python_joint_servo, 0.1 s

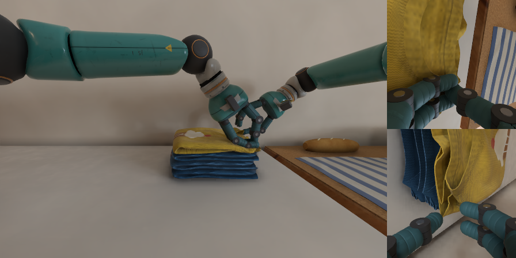R joints 100 47 -64 32 135 -81 -93, 693 -163 898, 4 78 -62, -7 62 78, 18, tips 0 -18 145, 12 17 146, -12 17 146. L joints 102 33 -65 84 -95 58 -13, 555 -143 885, 13 -60 -79, 7 -79 61, 0, tips 0 2 143, 12 -2 145, -12 -2 145. Torso joints 393. Base. Head 0 10. Camera 189 0 976, 99 0 -17, 0 -100 0
right.servo_j([1.744, 0.821, -1.120, 0.555, 2.354, -1.416, -1.614])
right.gripper.move(0.018)
right.move_thumb(0.000, -0.018, 0.145)
right.move_index(0.012, 0.017, 0.146)
right.move_middle(-0.012, 0.017, 0.146)
left.servo_j([1.785, 0.570, -1.130, 1.458, -1.653, 1.006, -0.229])
left.gripper.move(0.000)
left.move_thumb(0.000, 0.002, 0.143)
left.move_index(0.012, -0.002, 0.145)
left.move_middle(-0.012, -0.002, 0.145)
torso.move(0.393)
base.move(0.000, 0.000, 0.000)
head.move(0.000, 0.171)

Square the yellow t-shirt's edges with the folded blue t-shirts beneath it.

right.servo_j([1.760, 0.814, -1.123, 0.505, 2.340, -1.450, -1.632])
right.gripper.move(0.023)
right.move_thumb(0.000, -0.021, 0.145)
right.move_index(0.012, 0.020, 0.146)
right.move_middle(-0.012, 0.020, 0.146)
left.servo_j([1.780, 0.568, -1.132, 1.455, -1.654, 1.002, -0.232])
left.move_thumb(0.000, -0.010, 0.136)
left.move_index(0.012, 0.008, 0.140)
left.move_middle(-0.012, 0.007, 0.140)
head.move(0.000, 0.172)
